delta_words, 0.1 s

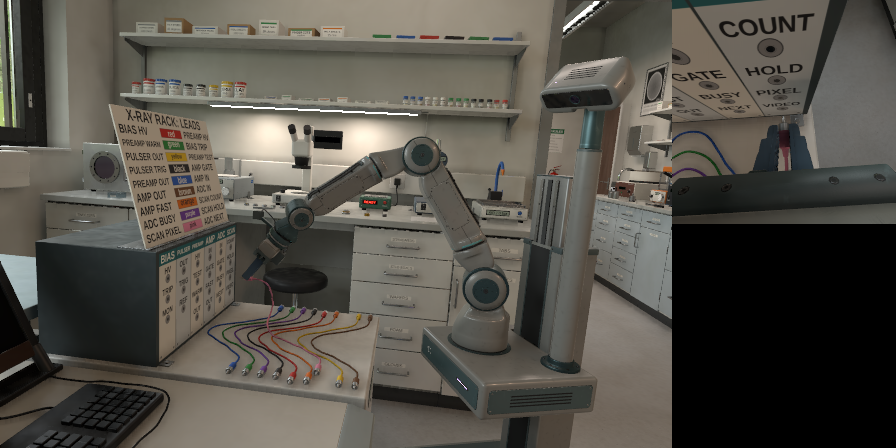R -223 340 1244, -60 79 8, 13 0 99, 11. Base. Camera 439, 1 15 99, 100 -6 0

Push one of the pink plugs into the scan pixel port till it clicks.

R left 4 close 11 B500500500
